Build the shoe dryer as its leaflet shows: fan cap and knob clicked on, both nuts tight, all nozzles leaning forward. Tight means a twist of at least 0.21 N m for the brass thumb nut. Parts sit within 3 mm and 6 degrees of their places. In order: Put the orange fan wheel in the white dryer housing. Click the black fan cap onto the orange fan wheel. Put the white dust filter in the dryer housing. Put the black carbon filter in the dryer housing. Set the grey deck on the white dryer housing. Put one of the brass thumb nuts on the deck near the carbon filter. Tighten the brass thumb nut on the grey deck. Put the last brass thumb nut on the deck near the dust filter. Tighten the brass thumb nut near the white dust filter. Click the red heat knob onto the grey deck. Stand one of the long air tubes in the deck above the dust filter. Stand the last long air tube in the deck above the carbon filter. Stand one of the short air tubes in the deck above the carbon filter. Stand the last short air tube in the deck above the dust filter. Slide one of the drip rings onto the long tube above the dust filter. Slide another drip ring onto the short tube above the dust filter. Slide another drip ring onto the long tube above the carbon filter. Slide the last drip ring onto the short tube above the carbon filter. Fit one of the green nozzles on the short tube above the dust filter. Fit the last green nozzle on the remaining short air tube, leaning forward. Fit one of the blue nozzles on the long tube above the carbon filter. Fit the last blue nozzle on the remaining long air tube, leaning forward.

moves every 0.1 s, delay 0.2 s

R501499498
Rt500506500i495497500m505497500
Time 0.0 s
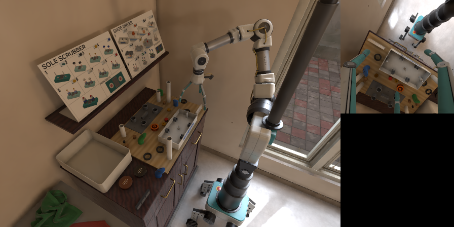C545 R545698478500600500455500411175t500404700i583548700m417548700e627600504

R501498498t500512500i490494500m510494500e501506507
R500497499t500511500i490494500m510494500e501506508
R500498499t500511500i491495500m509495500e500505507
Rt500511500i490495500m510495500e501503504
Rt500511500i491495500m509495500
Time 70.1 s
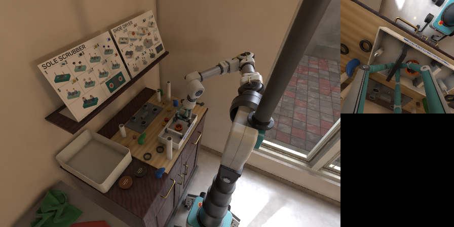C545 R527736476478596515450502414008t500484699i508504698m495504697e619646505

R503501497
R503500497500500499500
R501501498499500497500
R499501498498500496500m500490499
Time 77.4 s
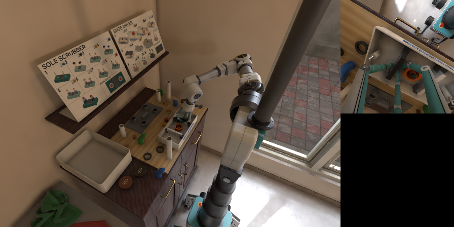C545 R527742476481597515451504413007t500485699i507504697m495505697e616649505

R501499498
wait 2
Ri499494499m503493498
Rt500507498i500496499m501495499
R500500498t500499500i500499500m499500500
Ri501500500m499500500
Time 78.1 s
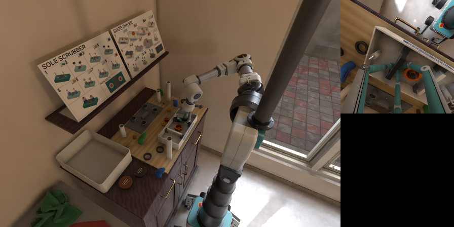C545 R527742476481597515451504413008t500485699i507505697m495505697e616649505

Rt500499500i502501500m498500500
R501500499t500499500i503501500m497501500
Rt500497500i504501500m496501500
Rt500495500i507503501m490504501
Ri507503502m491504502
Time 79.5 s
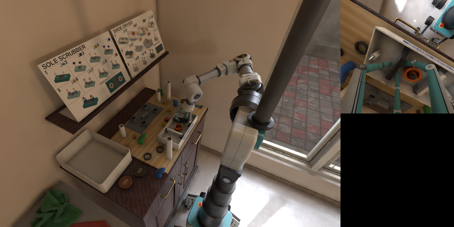C545 R527743476481597515451504413035t500476699i521512699m480512699e616649505

R497497500493499489500
R497496502491499486500
R496495502490499485500
R496495502489499485500
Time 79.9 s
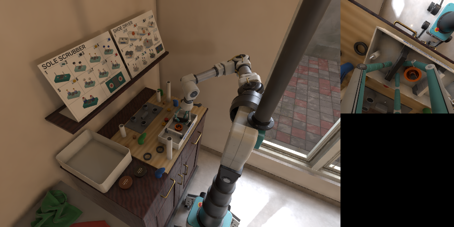C545 R527742476489599510452503413035t500476699i521512699m479512699e613650506

R497496501489499485500
R497497500491499487500
R497497500493499489500
R498497500495499492500
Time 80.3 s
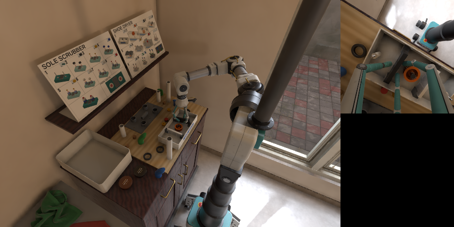C545 R527741476510599495453500412035t500476699i521512699m479512699e601654506

R500497500496499494500
R500498499498500496500
R500498499499500498500
hold
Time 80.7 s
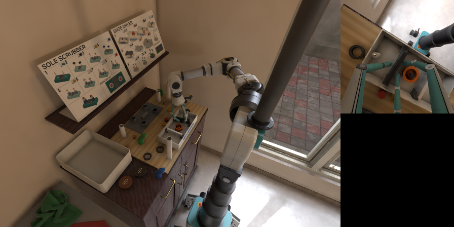C545 R527740476520597488454499411035t500476699i521512699m479512699e597655506

hold
R501499498
Rt500504500i496498500m504497500
hold
Rt500504500i496498500
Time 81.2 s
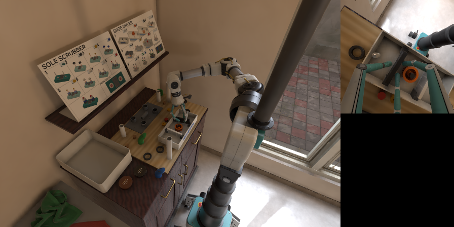C545 R527740476521597488454499411035t500476699i521512699m479512699e596655506

Rt500504500i496498500m504498500
Rt500504500m504498500
Rt500504500i496498500m504498500
Rt500504500i497498500m504498500
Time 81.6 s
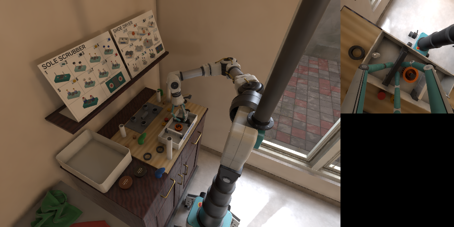C545 R527740476521597488454499411024t500481699i516509699m484509699e596655506

Rt500504500i496498500m504498500
Rt500499500i496497500m504497500
Ri496497500m499500500
Rt500503499i499499499m501498499
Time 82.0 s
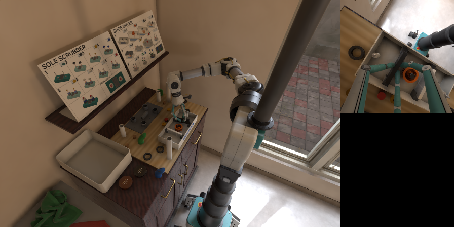C545 R527740476521597488454499411015t500485700i512508700m489507700e596655506

Rt500508498i495496497m507496497
Rt500512496i489493495m512492495
Rt500513495i487491494m513491494
Rt500513496i491491496m508491496
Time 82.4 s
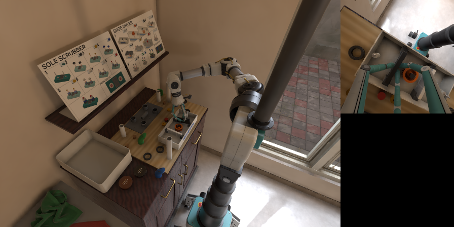C545 R527740476521597488454499411011t500485699i508507698m492506698e596655506

hold
Ri494491496
hold
hold
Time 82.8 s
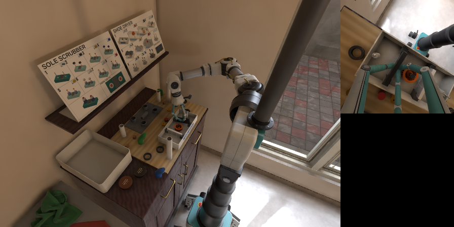C545 R527740476521597488454499411007t500486699i505506697m495506698e596655506

R501496498502501502500i494490497m507490497
R502494497504501505500
R504491496506501509500
R505489495506501511500
R505489496506501512500i495490496m506490496
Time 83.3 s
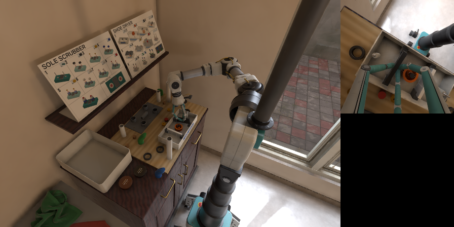C545 R527739476518598490453500411007t500485699i505505698m495505698e600654506

R503489497506500511500
R501491498504500508500
R499492499503500505500
Ri491493496m510493495
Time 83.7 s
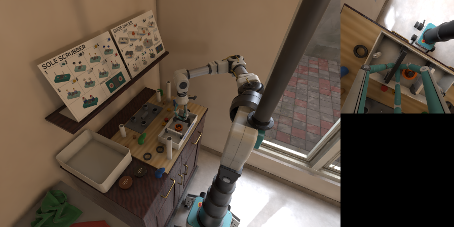C545 R527736476505600497453500412007t500485699i505505698m495505698e606651506

hold
hold
R501499497502500502500
R501500496505501503500m508491496
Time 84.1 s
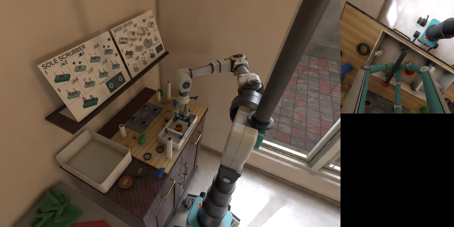C545 R527735476501600500453500412007t500485699i505505698m496506698e609650506

R501500495507501503500
R501500495508501503500
R500500496507501503500
R501500497505501502500
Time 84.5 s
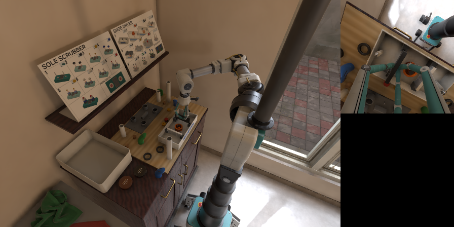C545 R527735476498600504452503412007t500486699i505506698m495505698e609650506

hold
hold
hold
hold
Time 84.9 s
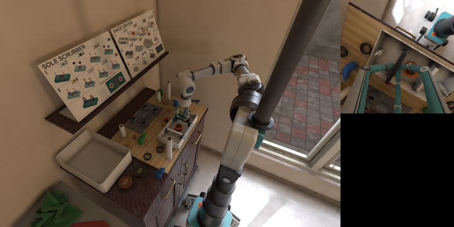C545 R527736475495599511451507413007t500486699i505506698m495505698e608650506

R501500499
R501501499
R501501499
R501501499
R501501499
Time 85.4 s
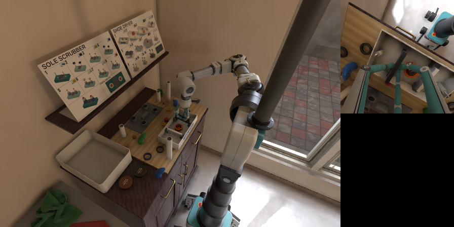C545 R527736476495599511451507413007t500486699i505506698m495505698e609650506

R501502498
hold
R500501498
hold
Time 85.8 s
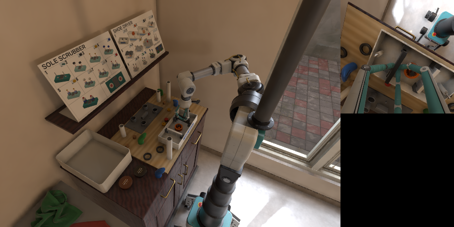C545 R527737476495599511451507413007t500486699i505506698m495505698e609651506

hold
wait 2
R501499497501499499500
R502500497
R503500497
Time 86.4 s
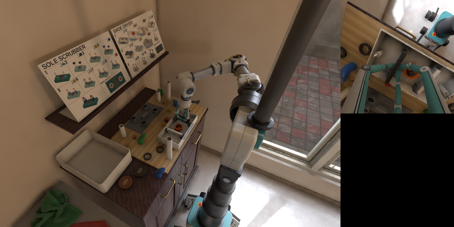C545 R527737476495599511451507413007t500486699i505506698m495505698e608651506

R503500497
R502500498499500498500
R500501499498500497500
R499501499497500495500
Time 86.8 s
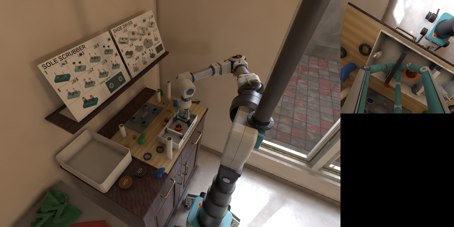C545 R528738475496599512452508413007t500486699i505506698m495505698e608651506

R499501499497500495500
R499501499
R499502499
R500504499
